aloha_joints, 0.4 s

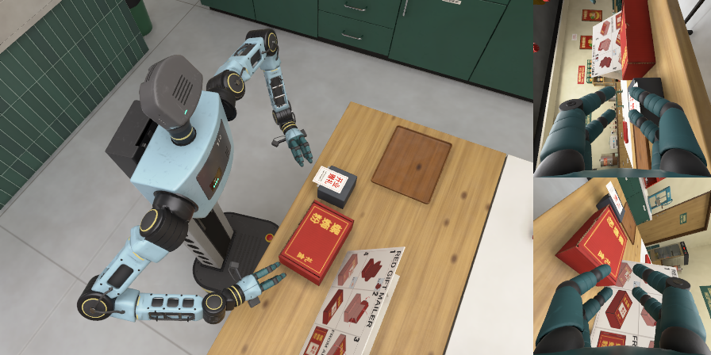R joints -59 42 21 134 111 -34 -62, 328 -203 961, 58 72 -37, 48 5 87, 28, tips 18 -22 131, 19 22 131, -19 22 131, -19 -22 131. L joints 38 83 -113 104 45 59 -2, 311 253 895, 62 -78 -10, -6 8 -99, 17, tips 18 17 131, 19 -17 131, -19 -17 131, -19 17 132. Torso joints 768. Base. Camera 500 -453 2088, -23 44 -87, 95 28 -11
[0.665, 1.446, -1.965, 1.812, 0.781, 1.033, -0.040, 0.16, 0.018, 0.017, 0.131, 0.019, -0.017, 0.131, -0.019, -0.017, 0.131, -0.019, 0.017, 0.132, -1.034, 0.730, 0.364, 2.337, 1.935, -0.600, -1.076, 0.25, 0.018, -0.022, 0.131, 0.019, 0.022, 0.131, -0.019, 0.022, 0.131, -0.019, -0.022, 0.131, 0.768, 0.000, 0.000, 0.000]

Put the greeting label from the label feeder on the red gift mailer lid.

[0.692, 1.275, -2.029, 1.661, 0.870, 1.067, -0.079, 0.16, 0.018, 0.017, 0.131, 0.019, -0.017, 0.131, -0.019, -0.016, 0.131, -0.019, 0.017, 0.132, -1.035, 0.729, 0.365, 2.337, 1.936, -0.600, -1.076, 0.25, 0.018, -0.022, 0.132, 0.019, 0.022, 0.131, -0.019, 0.022, 0.131, -0.019, -0.022, 0.131, 0.768, 0.000, 0.000, 0.000]
